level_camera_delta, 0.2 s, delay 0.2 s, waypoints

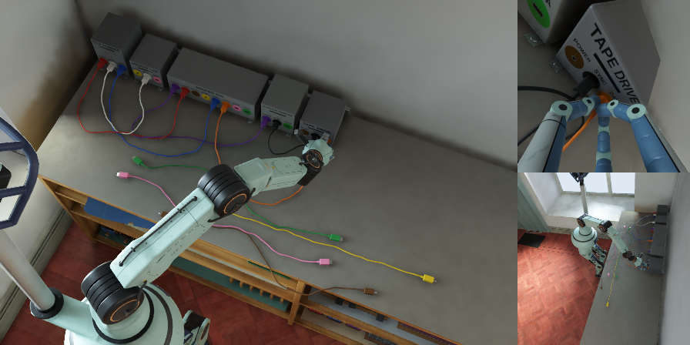R 225 1633 895, 33 63 70, 92 -38 -9, 7, tips 0 -14 147, -3 -2 136, -14 9 147. Base. Camera 2512, 0 90 43, 100 0 0

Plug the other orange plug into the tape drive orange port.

R501500502501500499499t500516491i492495494m520489487 B500500500
